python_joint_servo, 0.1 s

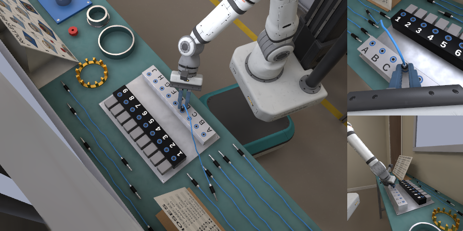R joints 5 8 135 69 40 -122, 479 95 77, 33 58 -75, 87 -50 0, 13. Torso joints 412. Base. Camera 719 547 1195, -16 -35 -92, -93 37 2
arm.servo_j([0.095, 0.135, 2.351, 1.198, 0.706, -2.122])
arm.gripper.move(0.013)
torso.move(0.412)
base.move(0.000, 0.000, 0.000)

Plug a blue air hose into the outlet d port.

arm.servo_j([0.090, 0.164, 2.359, 1.225, 0.685, -2.159])
arm.gripper.move(0.000)
